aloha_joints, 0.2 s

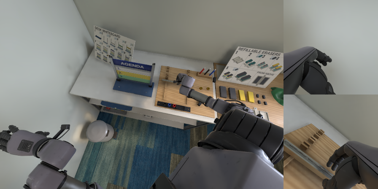R joints -25 43 88 1 -46 78, 320 -614 48, 2 -2 -100, 58 -81 3, 29, tips 15 25 124, 22 69 126, 5 69 125, -11 40 66, -27 38 59. L joints 9 4 132 149 66 -149, 560 273 397, 65 28 -71, -56 -45 -69, 96, tips 15 12 123, 26 -105 124, 5 -106 125, -16 -106 122, -40 -102 103. Torso joints 579. Base. Camera 202 -41 869, 29 -28 -92, -70 -71 0
[0.153, 0.076, 2.300, 2.597, 1.156, -2.603, 1.00, 0.015, 0.012, 0.123, 0.026, -0.105, 0.124, 0.005, -0.106, 0.125, -0.016, -0.106, 0.122, -0.040, -0.102, 0.103, -0.434, 0.750, 1.529, 0.014, -0.811, 1.370, 0.30, 0.015, 0.025, 0.124, 0.022, 0.069, 0.126, 0.005, 0.069, 0.125, -0.011, 0.040, 0.066, -0.027, 0.038, 0.059, 0.579, 0.000, 0.000, 0.000]

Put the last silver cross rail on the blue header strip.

[0.152, 0.076, 2.301, 2.597, 1.155, -2.602, 1.00, 0.015, 0.012, 0.123, 0.026, -0.105, 0.124, 0.005, -0.106, 0.125, -0.016, -0.106, 0.122, -0.040, -0.102, 0.103, -0.401, 0.711, 1.474, -0.015, -0.781, 1.345, 0.30, 0.015, 0.025, 0.124, 0.022, 0.069, 0.125, 0.005, 0.069, 0.125, -0.011, 0.040, 0.066, -0.027, 0.038, 0.060, 0.579, 0.000, 0.000, 0.000]
